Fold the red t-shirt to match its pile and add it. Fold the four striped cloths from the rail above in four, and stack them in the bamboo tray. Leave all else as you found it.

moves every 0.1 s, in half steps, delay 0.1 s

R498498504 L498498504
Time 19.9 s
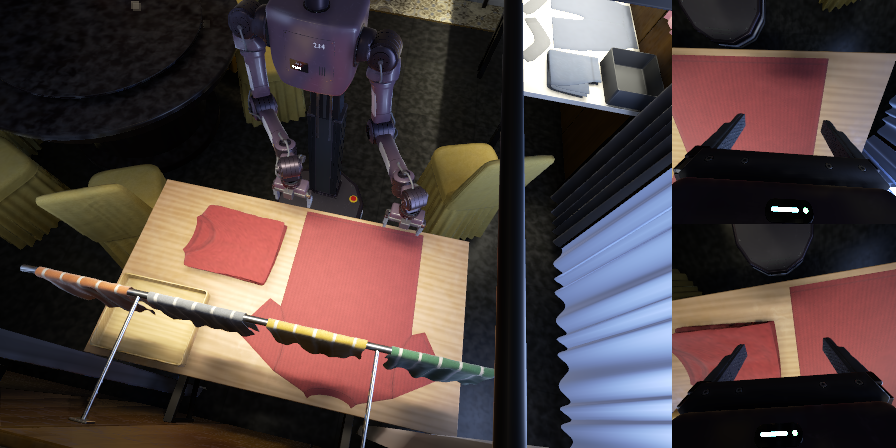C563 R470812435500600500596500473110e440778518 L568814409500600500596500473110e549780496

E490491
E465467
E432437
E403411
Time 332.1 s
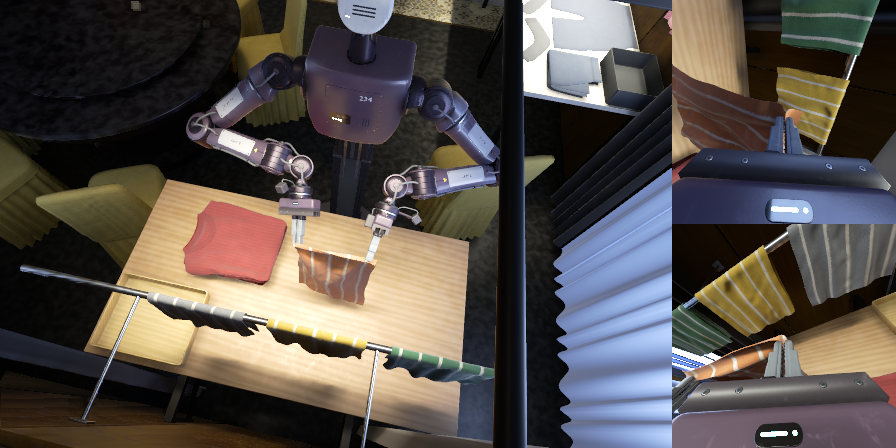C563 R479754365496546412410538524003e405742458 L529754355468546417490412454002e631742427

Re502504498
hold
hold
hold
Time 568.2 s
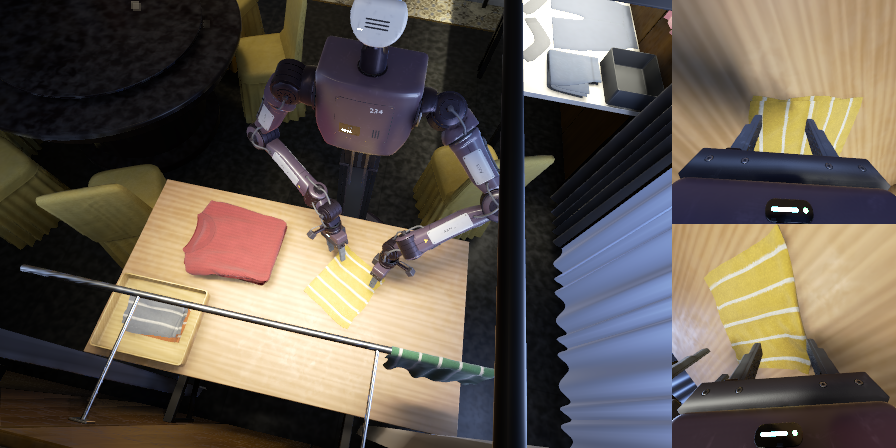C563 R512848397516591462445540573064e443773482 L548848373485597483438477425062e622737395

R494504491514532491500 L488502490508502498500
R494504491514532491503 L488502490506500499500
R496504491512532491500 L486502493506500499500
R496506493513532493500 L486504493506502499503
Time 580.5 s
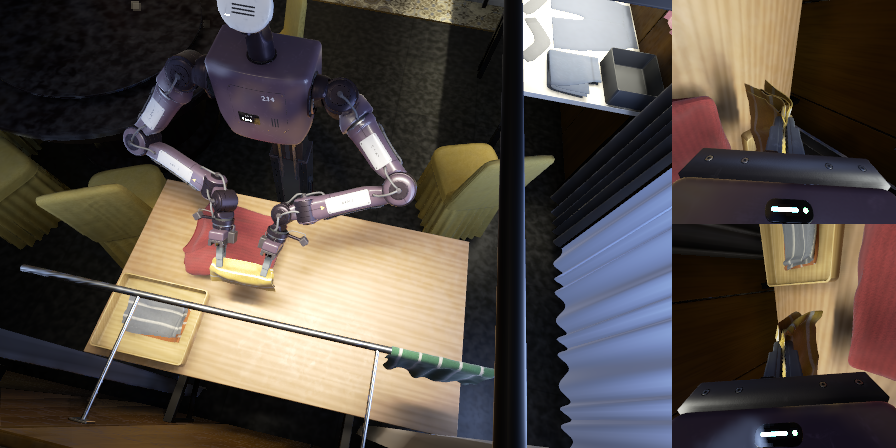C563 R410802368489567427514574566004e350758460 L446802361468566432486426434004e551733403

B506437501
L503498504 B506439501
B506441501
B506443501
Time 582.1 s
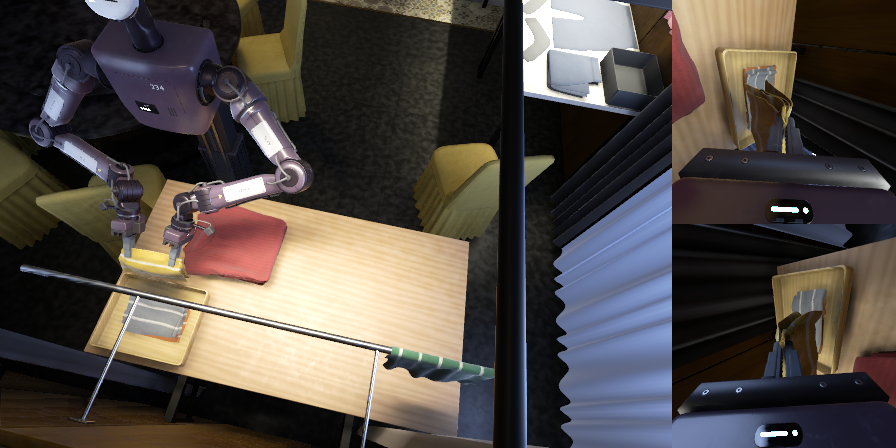C563 R340802375490567427513574566004e275758467 L375802368469566432487426434004e477733411

hold
hold
hold
hold
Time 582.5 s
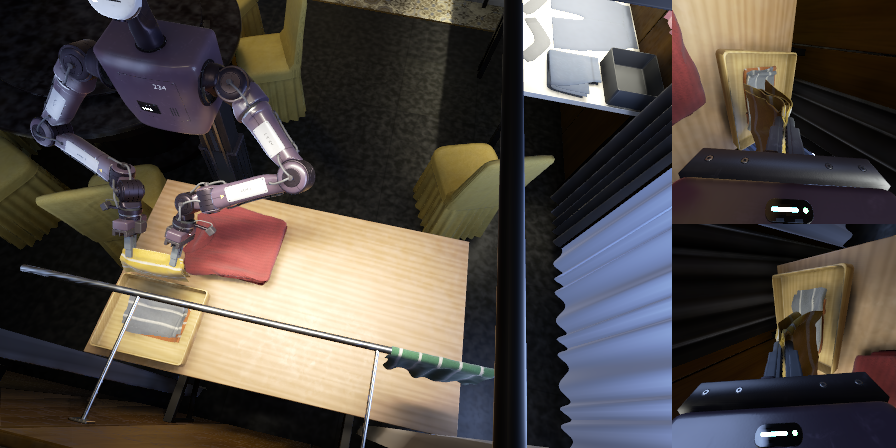C563 R341802374489567427513574566004e275758467 L376802368469566432487426434004e477733411

hold
hold
hold
hold
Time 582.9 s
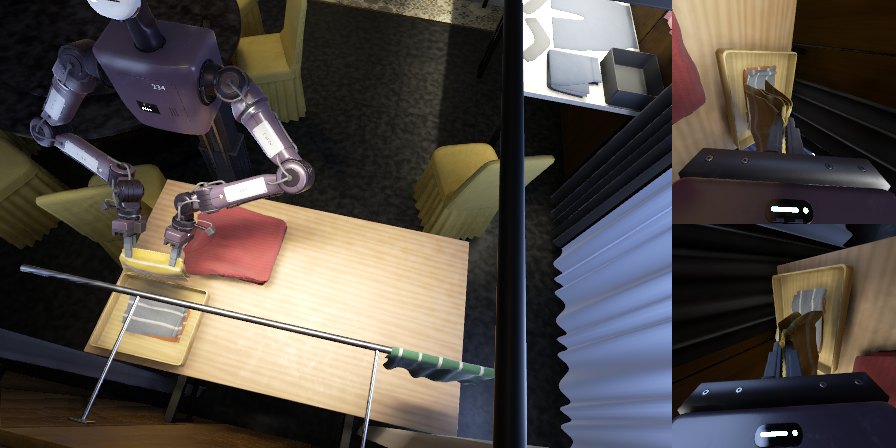C563 R340802375489567427513574566004e275758467 L376802368469566432487426434004e477733411

hold
hold
R492506479 L491506477
R483512456498500500500 L483512454498500500500
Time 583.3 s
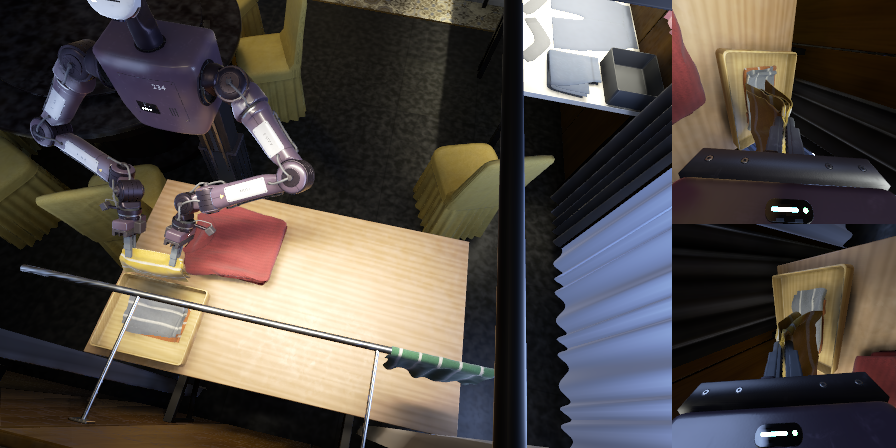C563 R340802374489567427513574566004e275758467 L376802367469566432487426434004e477733411

R479516447496502501500 L479516445498502500500
R479516445 L479516445496502501500
R479514447 L479514447
R480514449496500501500 L480512449496500501500
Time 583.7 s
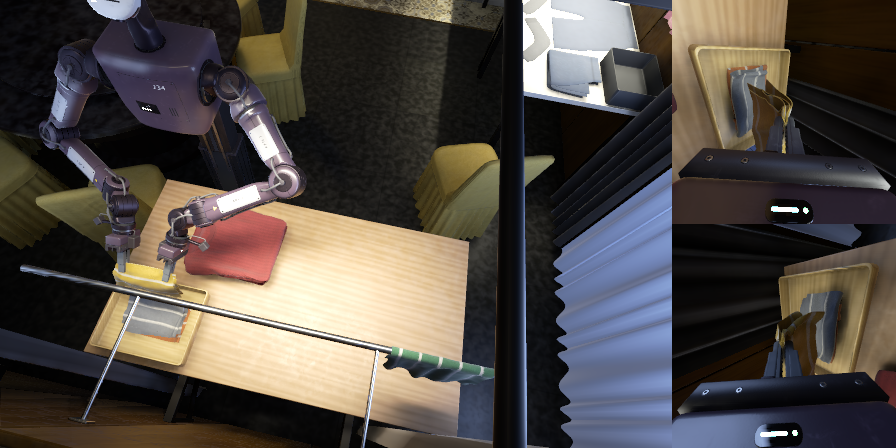C563 R336806361488566426513575565004e279762467 L371806354468565431486425436004e472735408

R480512449 L480514449e464506483
R480514449496500501500 L479514447496500503500e462504481
R482520449 L483520446
R483524446498500500500 L486526448498502500500
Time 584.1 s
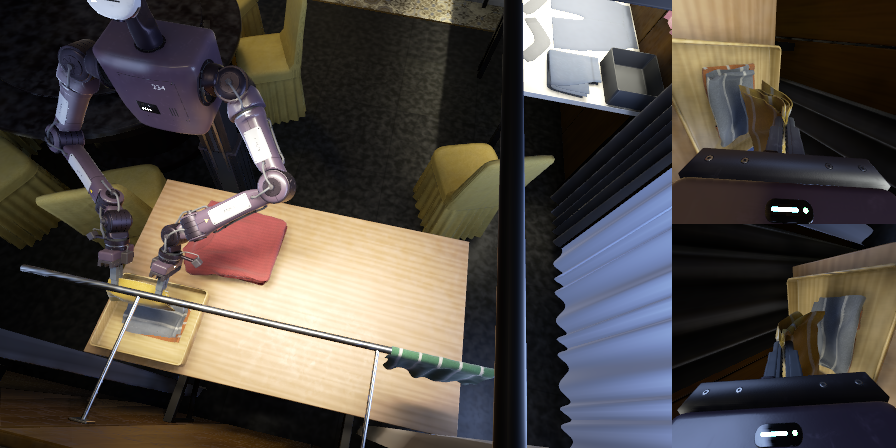C563 R331810350488564424513577563004e284764464 L366810342468563430487423437004e464737405

R486526448496500501500 L486526450496500501500
R488526447 L488526449496500501500
R486526450 L488526451
R486524450496500501500 L486526450498500500500
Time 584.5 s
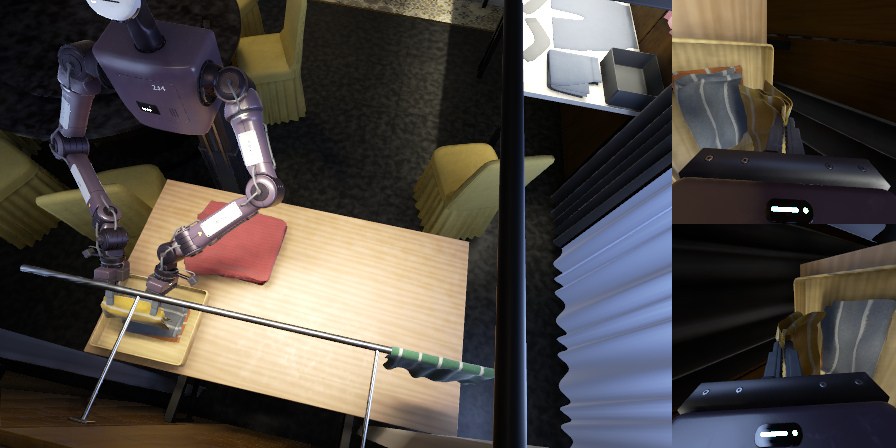C563 R328816337488563423513578562004e289764458 L363816330467562429487422438004e456740403

R486526450 L486526450496500501500
R486524452 L489524453
R492512471498500500500 L495514473
hold
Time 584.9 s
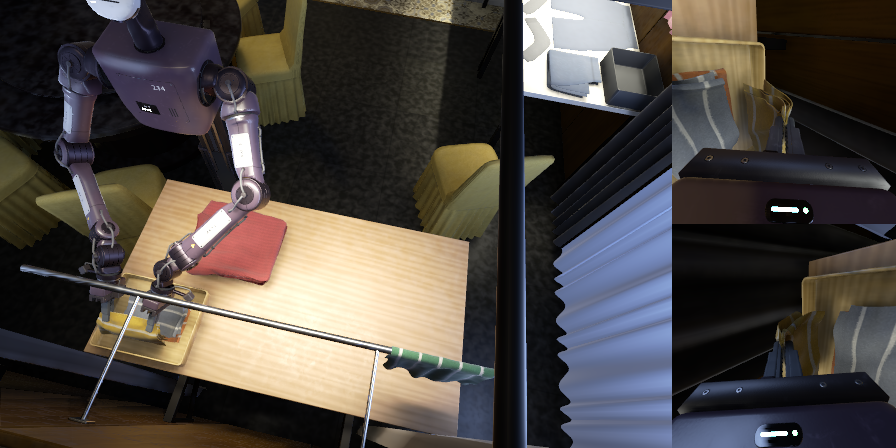C563 R325822326488562423513578561004e296763450 L360822319467561428487421440004e445743402

hold
hold
hold
hold
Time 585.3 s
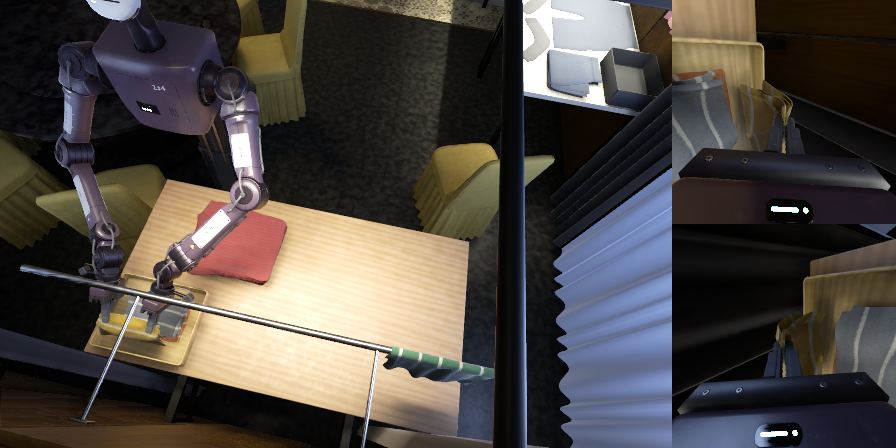C563 R325822326488562422513579560004e296763449 L360822319467561428487421440004e444743402

hold
hold
hold
hold
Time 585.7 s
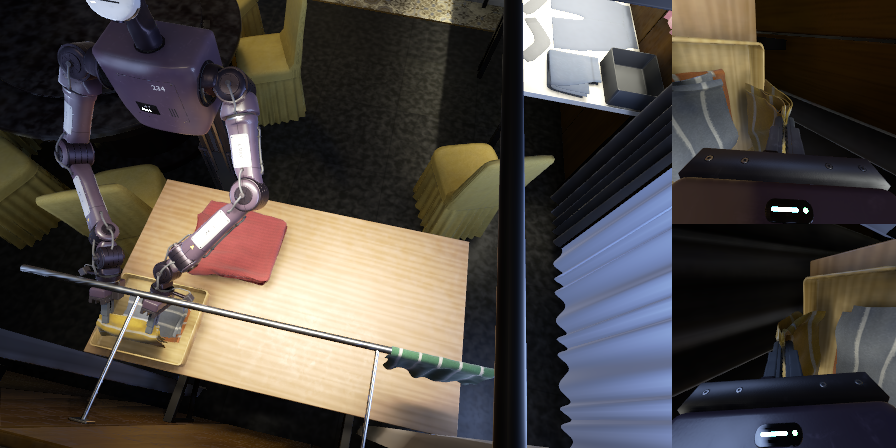C563 R325822326488562422513579560004e297763449 L360823318467561428487421439004e444743402

hold
hold
hold
hold
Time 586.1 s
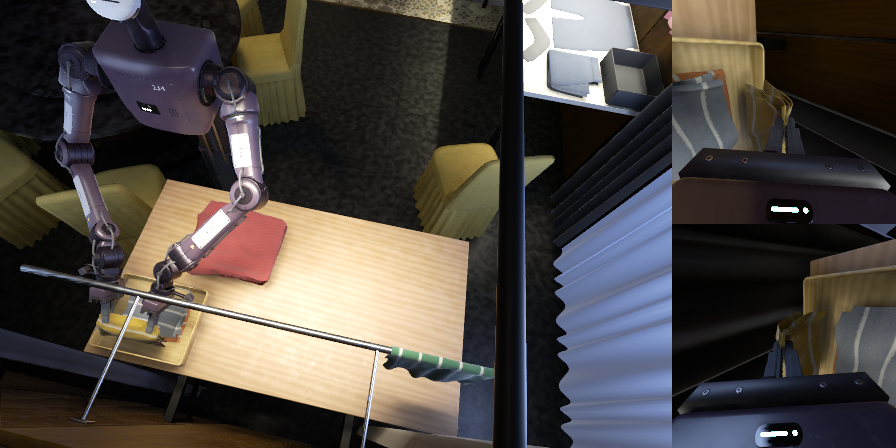C563 R325822326488562422513579560004e296763449 L360822319467561428487421440004e444743402

hold
hold
hold
hold
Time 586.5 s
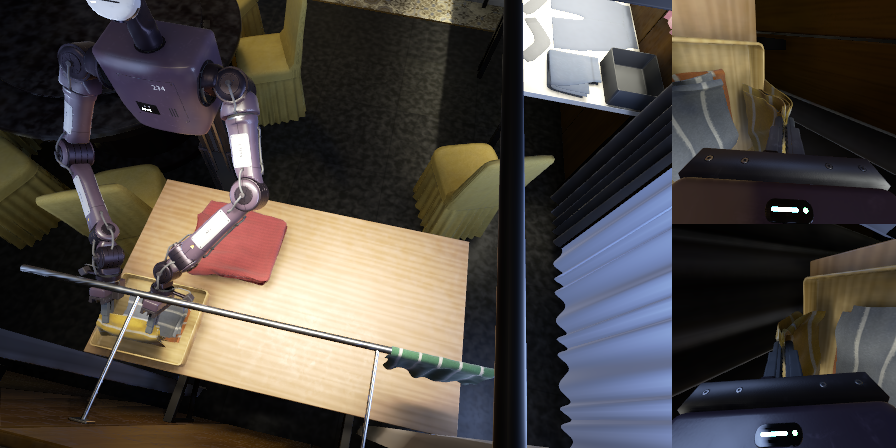C563 R325822326488562422513579560004e297763449 L360822318467561428487421440004e444743402

hold
hold
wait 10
R499512504 L501512504
R499526504 L501526504
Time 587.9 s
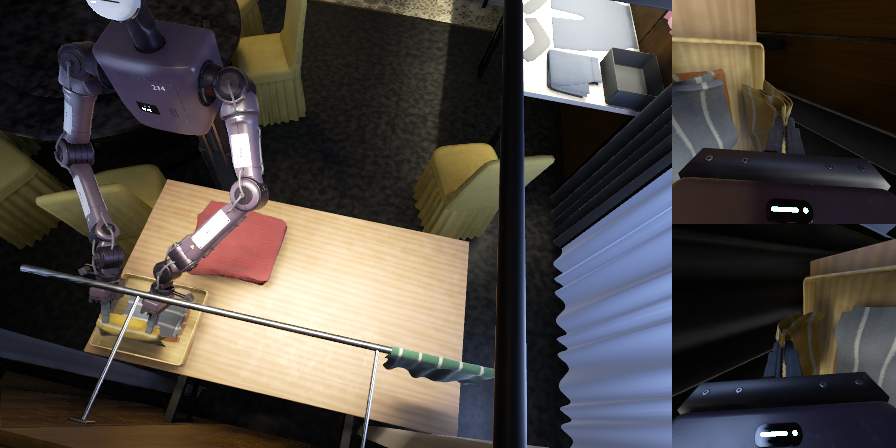C563 R325822326488562422513579560004e296763449 L360822318467561428487421440004e444743402

R499530504 L501530504
R499528504 L501526504
R502524508502500500500 L502524508e478506502
R502518510504502499500 L502518512502498500500e482504502
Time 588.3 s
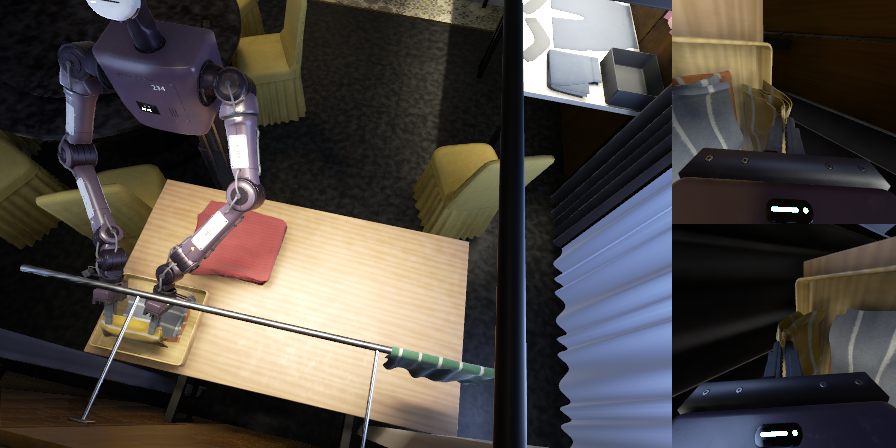C563 R325829326488562422513579560004e299764448 L360829319467561428487421439004e441746403

R500516512504502499500 L502514510504498499500
R501518514504500499500 L505518513506500499500
R503518518506500499500 L505518517508500498500
R505516524510500498500 L507518525509498496500
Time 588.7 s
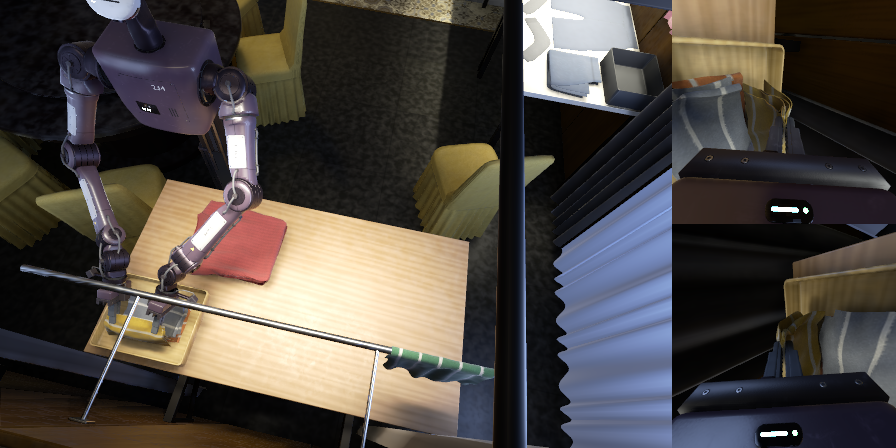C563 R325834328488564424514577563004e300764449 L360834321467563430487423437004e439747404

R505516527512500500500 L505516527509498496500
R506518529512500500500 L506518529509498496500
R504520532512500498500 L508518531511498496500
R504518530512500498500 L508518531511498496500
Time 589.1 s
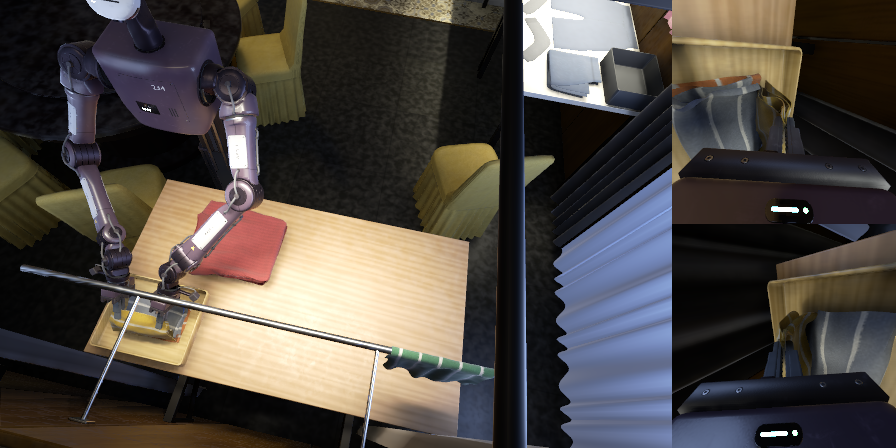C563 R326838334488571430514571569004e300765450 L361838326470569435485429431004e440748405

R506518529512500498500 L506518529511498496500
R506520531514500497500 L506520529513498495500
R504520532514500497500 L508520531515498495500
R506520529514500497500 L508520531515498495500
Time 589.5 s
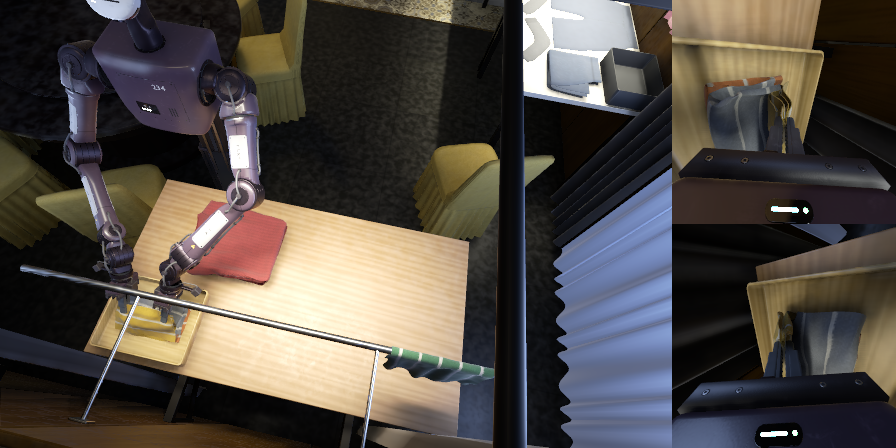C563 R328843340490577437516564576004e300767453 L363843333473576441484436425004e440749405

R506522531516500497500 L508520529515498495500
R506520529516500497500 L508520529513500495500
R505518527516500497500 L507518527513500495500
R505516526514500497500 L505516526513498495500
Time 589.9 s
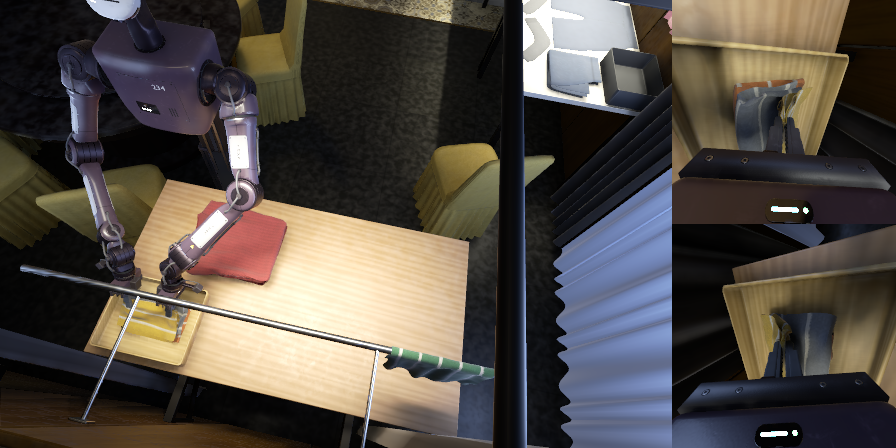C563 R329848346492584446517554582004e301768454 L364848339477583450482446418004e439750406

R505516526514500497500 L505516526513498495500
R505514526514500497500 L505516524513498495500
R503508516 L505508515
hold
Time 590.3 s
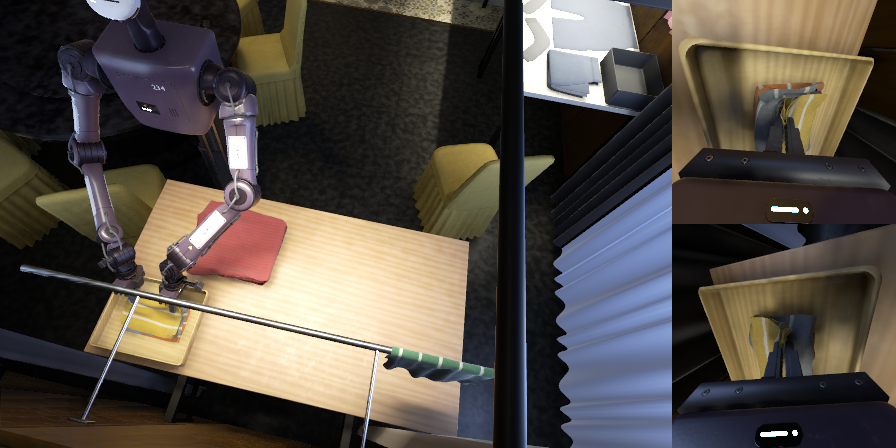C563 R330852351494589455519545587004e303769454 L365852344480589459482455413004e437751407

hold
hold
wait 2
R500498502500500500510 L500498502500500498510
R500496502500500502505 L500496502500500498505
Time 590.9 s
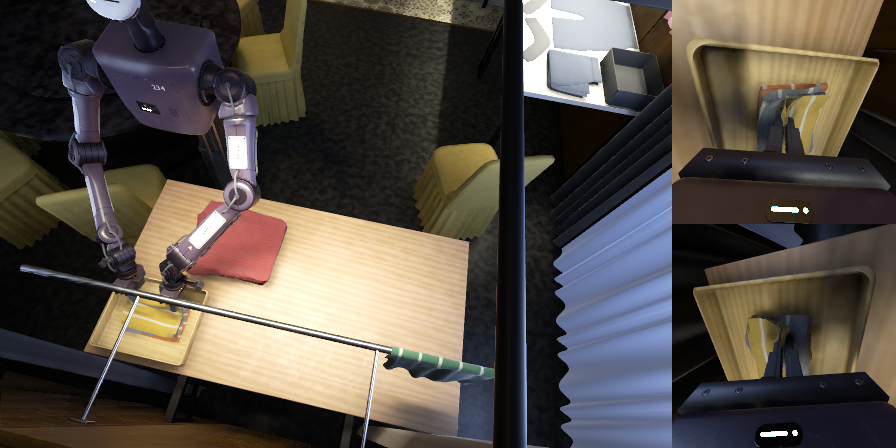C563 R330852352495590456519544588004e303769454 L365852344481589459482456412004e437751407

R499496504500500502512 L501494504500500500512
R501494506500500500500 L503494505
R502494508500500500508 L502494508500500500518
R501494506 L502494508
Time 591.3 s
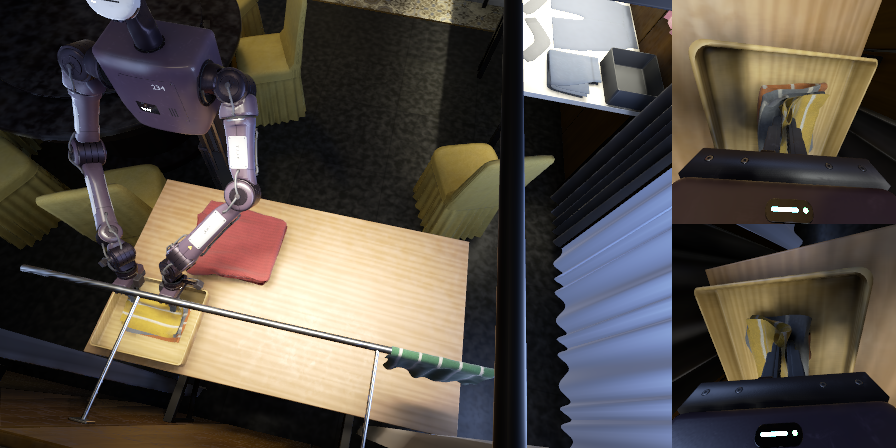C563 R330851352494590456518544588011e303769455 L365852345481589459481456412008e437751407

R502494512500500500506 L502494512500500500510
R506490521 L504492520e509494496
R505490527 L505490527
R506490531 L506488531
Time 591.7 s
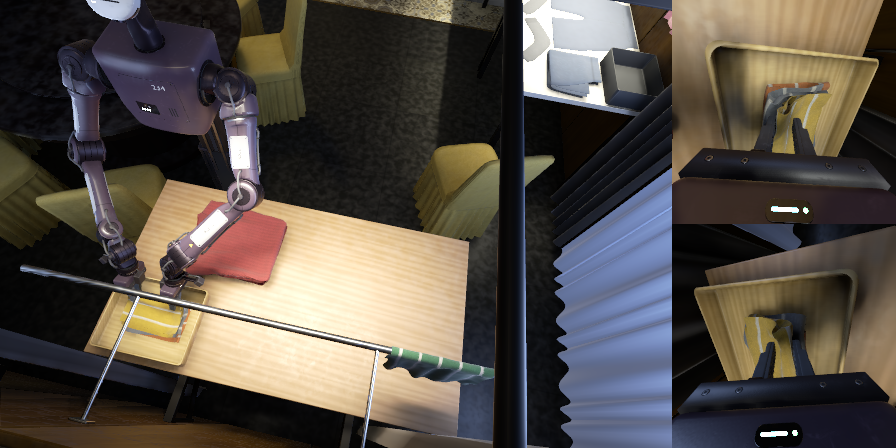C563 R331850355494590456518544588024e301769457 L366850348481589459481456412024e440751407

R506482531498500500504 L507482533498500500504
R506472529494500501500 L508472529494500501500
R505452526488500502508 L507454525488500502508
R504428522480500504500 L504428522480500504500
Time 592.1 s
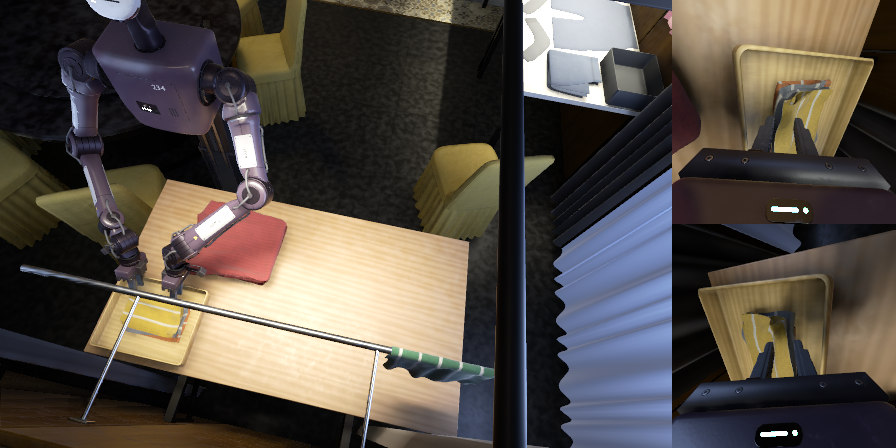C563 R332845362494588453518547586035e297770464 L368845354480588456482453414035e447750407

R504414520474500505506 L504412522475500507506
R504410522473500505500 L505410524474500505500
R504432520478500504500 L503430518480500504500
R502468508 L502468508490500502500
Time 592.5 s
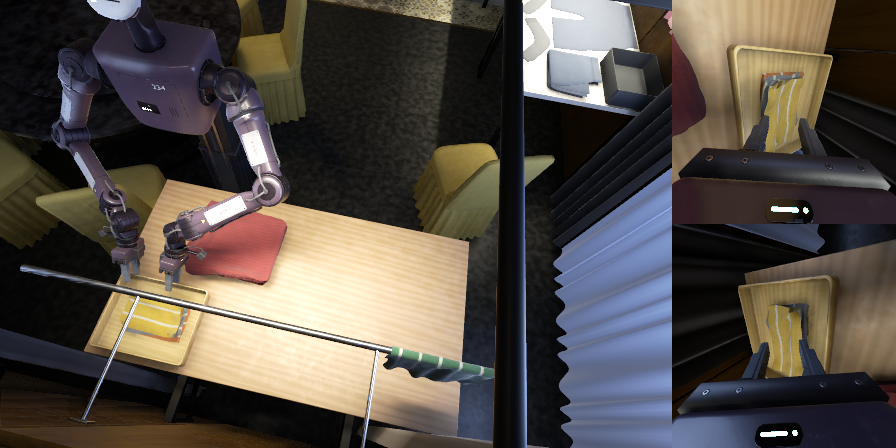C563 R333827367491578438516563576042e285767471 L368827359477578441484438423042e459745407

hold
hold
hold
hold
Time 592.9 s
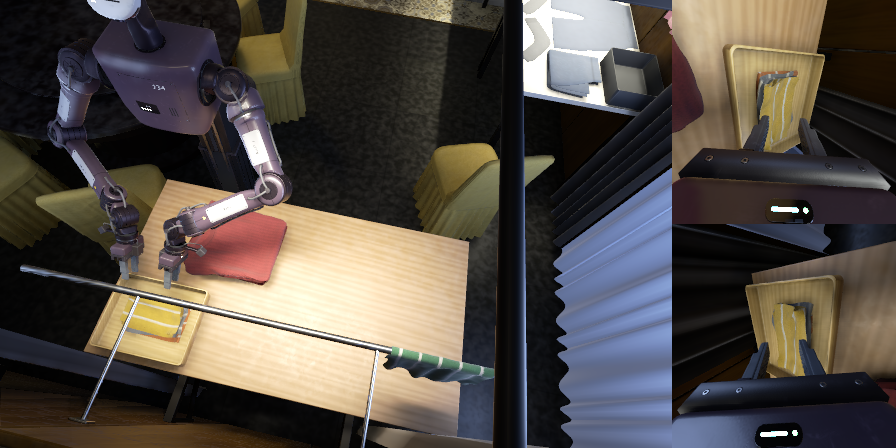C563 R333825366490577437516564575042e283765471 L369825359477576440484436425042e461743407

R501496506
R504496507 L499496504
hold
hold
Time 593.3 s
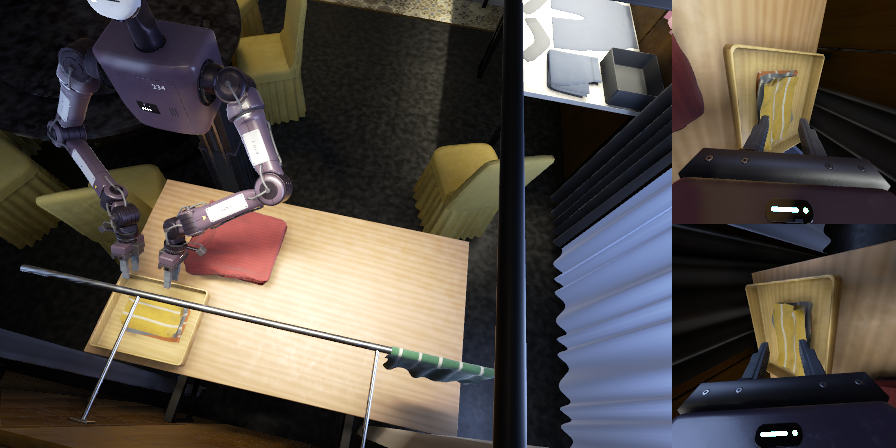C563 R334824367490577436516564575042e282765471 L368825359477576440484436425042e461743407

hold
B500501500
B500504500
B499509500
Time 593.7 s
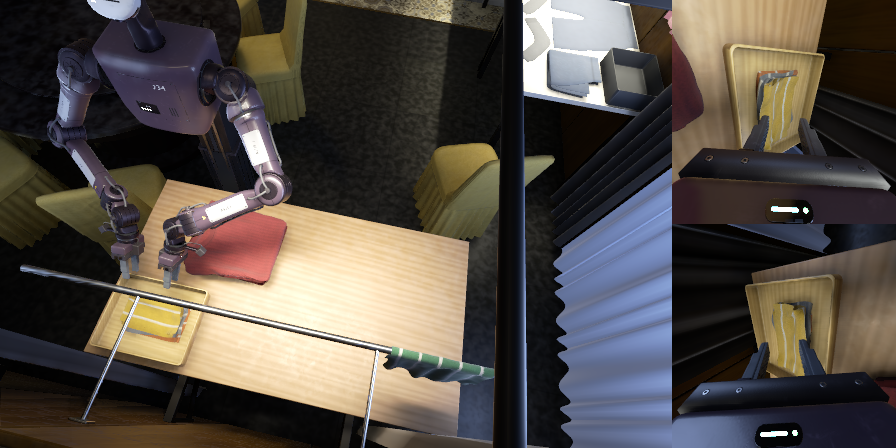C563 R334825367490577436516564575042e283765471 L368825359477576440484436425042e461743407

B499515500
B499520500
B499524500
B498528500
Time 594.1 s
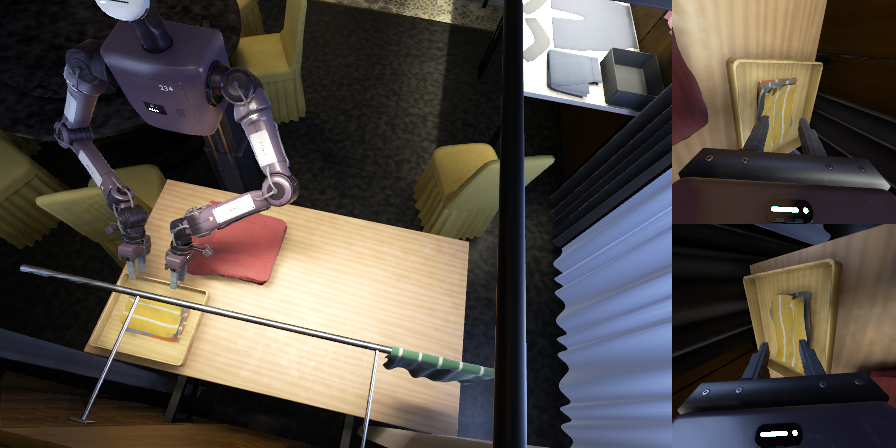C563 R341825366490577436516564575042e289765470 L375825358477576440484436425042e467743406

B498532500
B497536500
B497540500
B497544500
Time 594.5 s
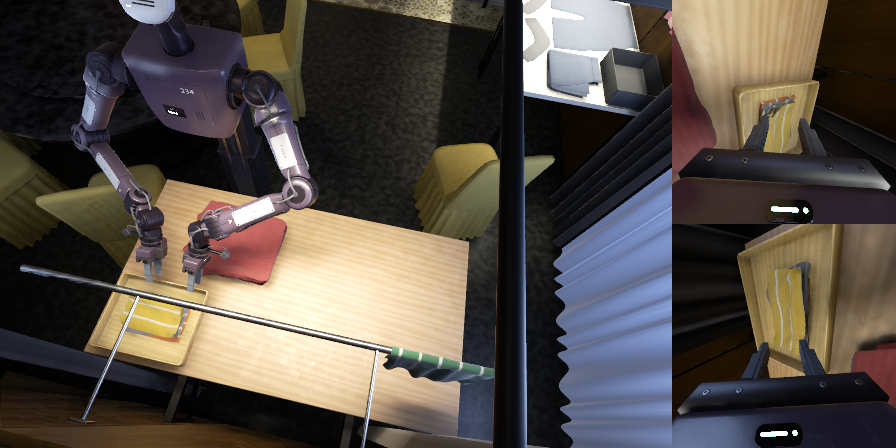C563 R355825364490577436516564575042e303765468 L390825356477576440484436425042e481743405

B497547500
L504500501 B497551501
B497554501
B496557500
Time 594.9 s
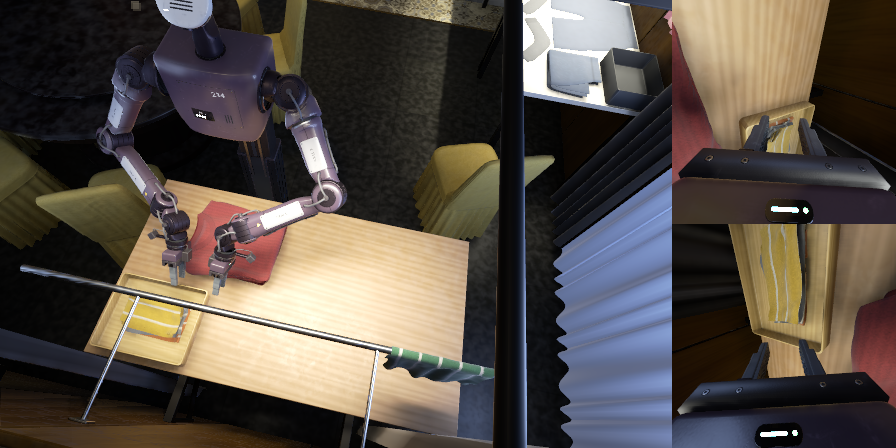C563 R378825361490577436516564575042e323765465 L412825354477576440484436425042e502743402

R502498502 B496559500
B496560500
B496562500
B496564500
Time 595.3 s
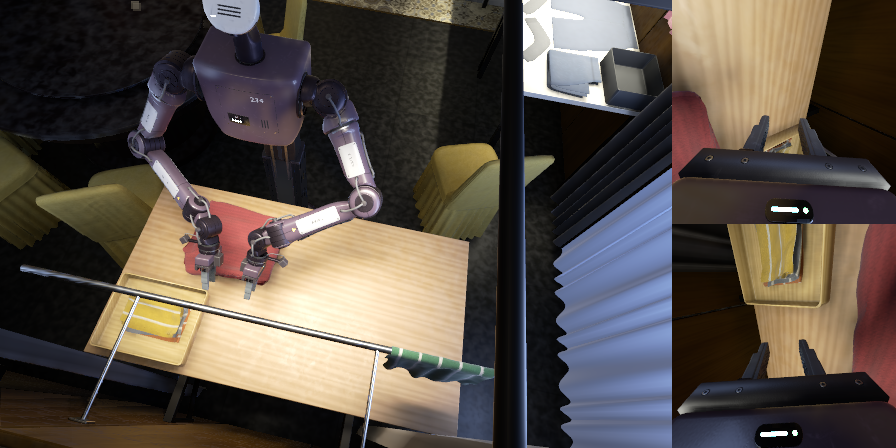C563 R404825358490577436516564575042e350765462 L439825350477576440484436425042e528743398

B496566500
B496566500
B496566500
B495566500
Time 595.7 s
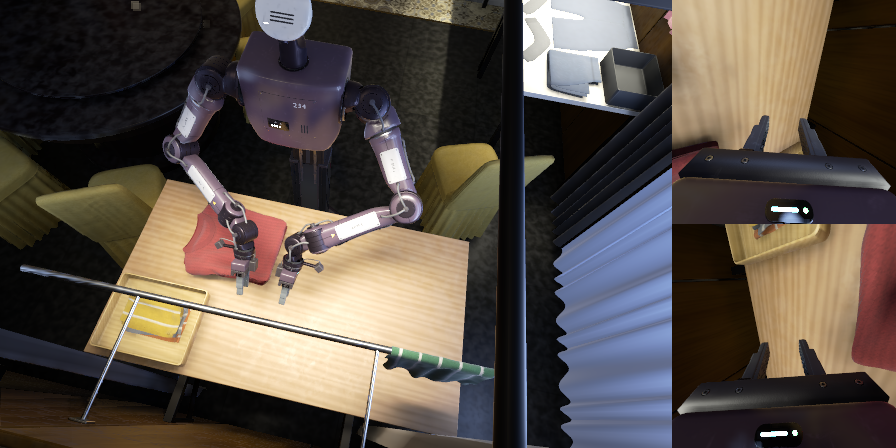C563 R433825354490577436516564575042e379765458 L468825346477576440484436425042e557743395

B495567500
B496565501
B496564501
B496563500
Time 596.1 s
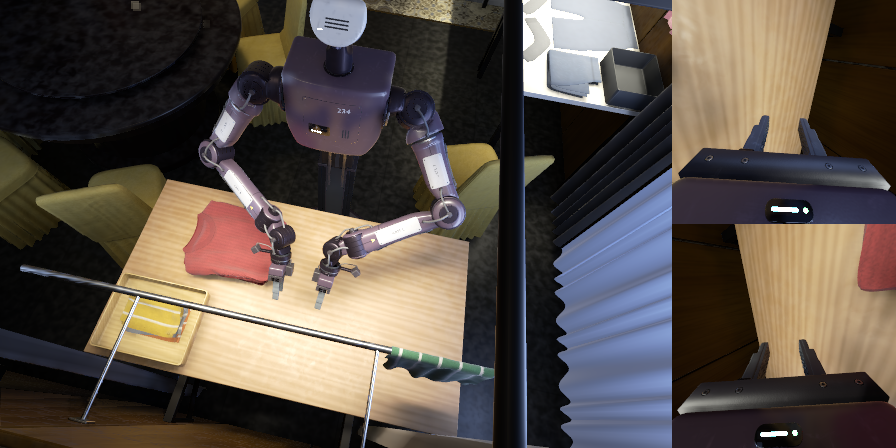C563 R463824350490577436516564575042e408765454 L498825343477576440485436425042e587743391

B496561500
B496559500
B496557500
B497554500
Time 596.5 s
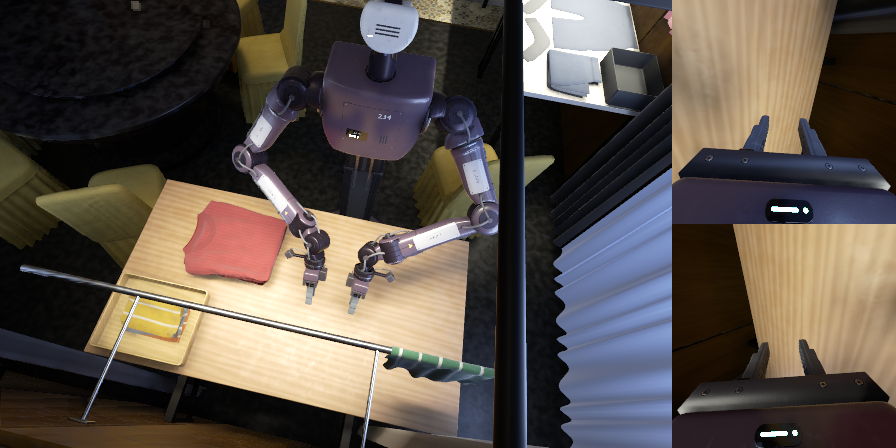C563 R490825346490577436516564575042e436765451 L525825339477576440484436425042e614743387

B497551500
B497548500
B497544500
B497540500
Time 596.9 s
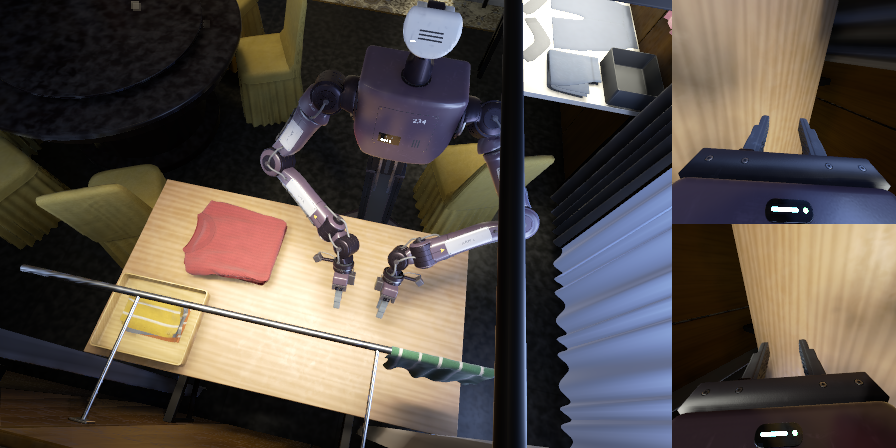C563 R513825343490577436516564575042e459765448 L548825336477576440485436425042e637743384

B498536500
B498533500
B498529500
B498524500
